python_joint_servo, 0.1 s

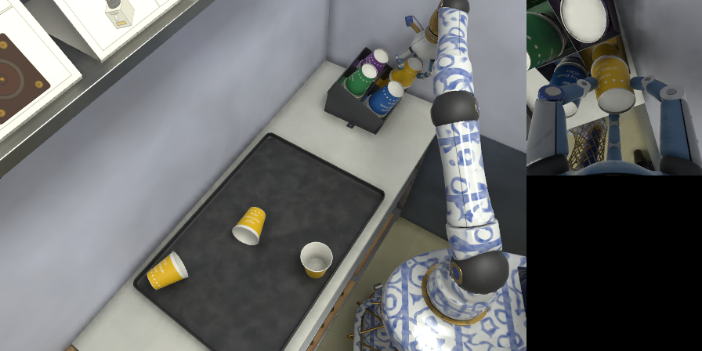R joints 68 51 -39 47 42 77 69, 173 -652 196, 18 -23 -96, -96 -25 -12, 53, tips 0 -35 146, 30 17 146, -30 17 146. Torso joints 461. Base. Camera 399 397 1111, 15 -54 -83, -98 -16 -7
arm.servo_j([1.193, 0.899, -0.685, 0.813, 0.728, 1.344, 1.208])
arm.gripper.move(0.053)
arm.move_thumb(0.000, -0.035, 0.146)
arm.move_index(0.030, 0.017, 0.146)
arm.move_middle(-0.030, 0.017, 0.146)
torso.move(0.461)
base.move(0.000, 0.000, 0.000)

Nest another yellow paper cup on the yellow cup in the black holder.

arm.servo_j([1.163, 0.896, -0.681, 0.883, 0.730, 1.265, 1.179])
arm.gripper.move(0.038)
arm.move_thumb(0.000, -0.034, 0.145)
arm.move_index(0.027, 0.016, 0.145)
arm.move_middle(-0.026, 0.016, 0.145)
